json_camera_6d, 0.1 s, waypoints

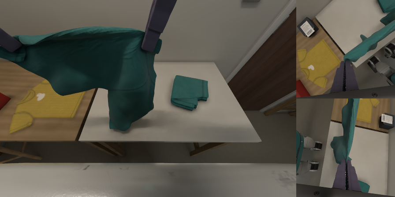R 2 -112 203, -31 42 86, 2 -90 44, 3. L -275 -111 201, 0 37 93, 85 49 -20, 3. Base. Head 0 54. Camera 1291, 0 -58 -81
{"right": {"position": [0.002, -0.112, 0.203], "rotation": [-0.952, -0.151, -0.267, 0.018, -0.896, 0.444], "gripper": 0.003}, "left": {"position": [-0.275, -0.111, 0.201], "rotation": [0.530, -0.789, 0.312, 0.848, 0.492, -0.197], "gripper": 0.003}, "base": [0.000, 0.000, 0.000], "head": [0.001, 0.950]}

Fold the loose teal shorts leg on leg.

{"right": {"position": [0.002, -0.112, 0.203], "rotation": [-0.952, -0.149, -0.266, 0.017, -0.896, 0.443], "gripper": 0.000}, "left": {"position": [-0.275, -0.112, 0.202], "rotation": [0.528, -0.787, 0.318, 0.849, 0.493, -0.191], "gripper": 0.000}, "base": [0.000, 0.000, 0.000], "head": [0.017, 0.943]}
